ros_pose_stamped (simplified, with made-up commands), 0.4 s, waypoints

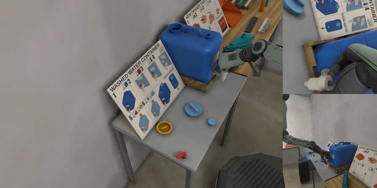R 492 -88 102, 33 -37 -87, 75 66 0, 20, tips 20 28 149, 20 80 150, 8 54 76, -13 51 68. Camera -21 787 935, 59 -38 -71, -62 -77 -10
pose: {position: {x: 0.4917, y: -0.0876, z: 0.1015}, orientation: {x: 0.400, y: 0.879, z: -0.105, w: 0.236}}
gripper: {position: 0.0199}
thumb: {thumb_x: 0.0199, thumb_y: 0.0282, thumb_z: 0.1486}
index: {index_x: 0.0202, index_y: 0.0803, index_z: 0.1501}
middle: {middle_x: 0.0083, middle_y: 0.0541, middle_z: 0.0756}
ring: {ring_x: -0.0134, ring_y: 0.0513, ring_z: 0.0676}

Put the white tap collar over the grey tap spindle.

pose: {position: {x: 0.4916, y: -0.0876, z: 0.1017}, orientation: {x: 0.399, y: 0.879, z: -0.105, w: 0.237}}
gripper: {position: 0.0307}
thumb: {thumb_x: 0.0197, thumb_y: 0.0202, thumb_z: 0.1489}
index: {index_x: 0.0199, index_y: 0.0904, index_z: 0.1505}
middle: {middle_x: 0.0083, middle_y: 0.0531, middle_z: 0.0796}
ring: {ring_x: -0.0134, ring_y: 0.0503, ring_z: 0.0706}
